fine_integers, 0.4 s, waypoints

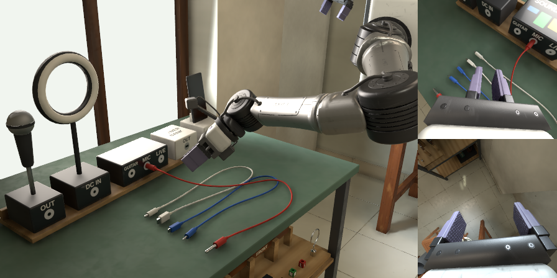R 351 -448 359, 32 30 -90, 85 -51 13, 94. L 340 598 117, 57 47 -67, 46 -86 -21, 22. Base. Camera -155 1317 529, 49 -79 -38, -85 -53 0
35144,-44759,35902,-25528,-15052,-6723,9400,34014,59758,11675,-25219,-5089,-10052,2235,0,0,0

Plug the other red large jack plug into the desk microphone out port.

35140,-44762,35892,-25530,-15053,-6717,9400,27017,63630,9991,-23367,-10946,-8898,2235,-6,1,2
